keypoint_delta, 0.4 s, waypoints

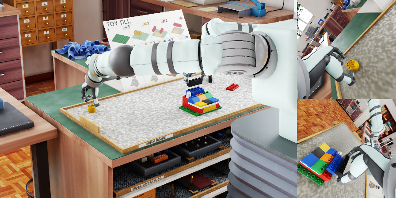R 177 620 1727, 0 100 0, -81 0 -59, 40, tips 13 4 99, 13 75 99, 5 38 52. L -202 690 1652, 0 100 0, 62 0 -79, 29, tips 13 -11 91, 13 -68 91, 6 -36 62. Camera 723, 0 37 93, 100 -1 0

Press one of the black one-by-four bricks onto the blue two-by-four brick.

R497506494487501493513501509t500508500i501491500m500500501 L500500500t500500500i500500500m500500499
